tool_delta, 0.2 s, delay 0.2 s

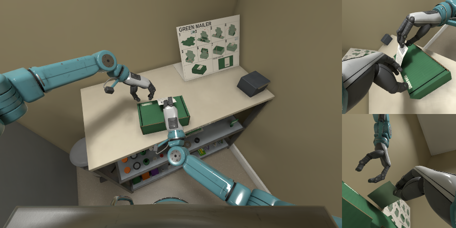R -14 473 392, -10 34 94, -9 -94 33, 0, tips 16 43 123, 20 53 125, 5 53 124. L -121 485 435, 0 100 0, -96 0 -27, 35, tips 15 -22 124, 21 -72 125, 4 -72 125. Base. Head 0 54. Camera 622, 0 81 58, 100 0 0

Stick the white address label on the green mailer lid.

R499476494500500500501t502511496i500492497m500496498 Lt500500500i500501500m500500500 B500500500
